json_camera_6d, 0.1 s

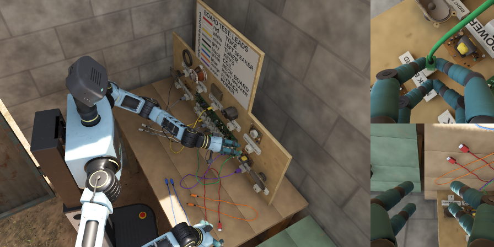R 99 419 1115, 48 31 82, -54 -63 56, 50, tips 19 -33 131, 19 33 131, -19 33 131, -19 -33 131. L 228 115 1339, 95 24 21, -25 16 95, 6, tips 19 9 129, 19 -13 131, -19 -3 130, -19 6 130. Base. Camera 1318, 0 -66 -75
{"right": {"position": [0.099, 0.419, 1.115], "rotation": [-0.688, 0.713, 0.133, -0.544, -0.628, 0.556], "gripper": 0.050, "thumb": [0.019, -0.033, 0.131], "index": [0.019, 0.033, 0.131], "middle": [-0.019, 0.033, 0.131], "ring": [-0.019, -0.033, 0.131]}, "left": {"position": [0.228, 0.115, 1.339], "rotation": [-0.199, 0.957, -0.209, -0.252, 0.156, 0.955], "gripper": 0.006, "thumb": [0.019, 0.009, 0.129], "index": [0.019, -0.013, 0.131], "middle": [-0.019, -0.003, 0.130], "ring": [-0.019, 0.006, 0.130]}, "base": [0.000, 0.000, 0.000]}

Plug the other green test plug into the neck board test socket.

{"right": {"position": [0.099, 0.419, 1.115], "rotation": [-0.688, 0.713, 0.133, -0.544, -0.628, 0.556], "gripper": 0.050, "thumb": [0.019, -0.033, 0.132], "index": [0.019, 0.033, 0.131], "middle": [-0.019, 0.034, 0.131], "ring": [-0.019, -0.034, 0.131]}, "left": {"position": [0.228, 0.113, 1.344], "rotation": [-0.165, 0.913, -0.373, -0.158, 0.349, 0.924], "gripper": 0.000, "thumb": [0.019, -0.015, 0.115], "index": [0.019, 0.026, 0.103], "middle": [-0.019, 0.033, 0.100], "ring": [-0.019, -0.031, 0.101]}, "base": [0.000, 0.000, -0.001]}
